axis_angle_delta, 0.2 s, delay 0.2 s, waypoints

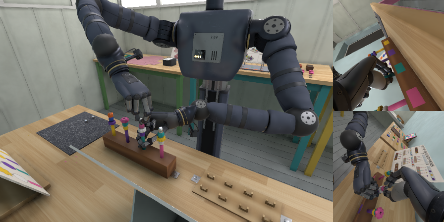R 516 -78 152, 7 3 -100, 23 97 5, 11, tips 15 33 125, 23 59 125, 6 59 125, -10 43 56, -22 42 51. L 523 -74 66, 96 -12 -25, 12 99 0, 0, tips 15 -39 123, 24 -54 125, 6 -49 125, -10 -43 56, -22 -42 51. Base. Camera 885 204 407, -79 -41 -46, -45 89 -3

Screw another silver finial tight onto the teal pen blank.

right position: 0.0 0.1 0.0; rotation: -0.06 -0.03 1.00 46.5; gripper: 2.1; thumb: 0.0 -0.5 -0.1; index: 0.0 0.5 0.0; middle: 0.0 0.6 0.0; ring: 0.0 -0.3 0.5; little: 0.1 -0.2 0.6
left position: -0.7 0.0 0.0; rotation: 0.65 0.75 -0.09 0.4; thumb: 0.4 -3.3 -1.8; index: -0.6 2.5 -1.4; middle: -0.1 1.2 -0.7; ring: 0.0 0.0 0.0; little: 0.1 0.1 0.1
base: 0.0 0.0 0.0
